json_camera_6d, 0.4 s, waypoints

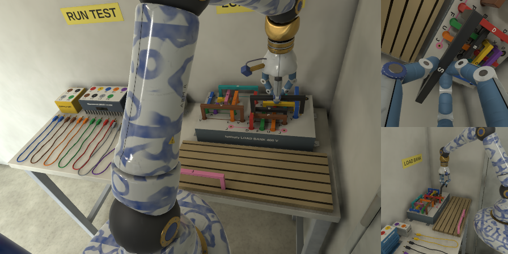R 245 -88 711, 19 69 70, 26 -72 64, 4, tips 0 -15 145, 4 5 143, -6 5 142. Base. Camera 645, -17 -72 -67
{"arm": {"position": [0.245, -0.088, 0.711], "rotation": [-0.948, -0.062, 0.313, 0.259, -0.723, 0.641], "gripper": 0.004, "thumb": [0.000, -0.015, 0.145], "index": [0.004, 0.005, 0.143], "middle": [-0.006, 0.005, 0.142]}, "base": [0.000, 0.000, 0.000]}

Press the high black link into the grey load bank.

{"arm": {"position": [0.304, -0.172, 0.793], "rotation": [-0.948, -0.064, 0.313, 0.251, -0.756, 0.605], "gripper": 0.044, "thumb": [0.000, 0.022, 0.117], "index": [-0.031, -0.018, 0.100], "middle": [0.028, -0.016, 0.103]}, "base": [0.000, 0.000, 0.000]}
